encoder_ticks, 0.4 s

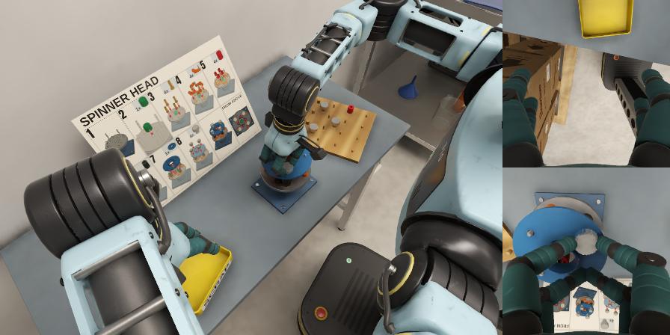R joints 95 10 -89 101 90 -91 10, 386 46 160, 8 -1 -100, 16 99 0, 16, tips 20 -16 129, 19 16 130, -19 4 125, -19 -4 125. L joints 15 112 8 113 -61 102 -65, 351 389 316, 0 0 -100, 0 -100 0, 112, tips 19 66 131, 19 -66 131, -19 -66 131, -19 66 131. Torso joints 664. Base. Camera 184 406 739, 36 -44 -82, -82 -57 -5
3129,2164,1030,3202,3075,1010,2165,16,20,-16,129,19,16,130,-19,4,125,-19,-4,125,2214,3325,2138,3332,1359,3204,1303,112,19,66,131,19,-66,131,-19,-66,131,-19,66,131,664,0,0,2048

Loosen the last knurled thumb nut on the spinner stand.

3106,2162,1050,3199,3080,1045,1403,2,19,22,100,19,-35,76,-19,-34,83,-19,35,83,2217,3322,2134,3334,1357,3204,1304,112,19,66,131,19,-66,131,-19,-66,131,-19,66,131,665,0,0,2048
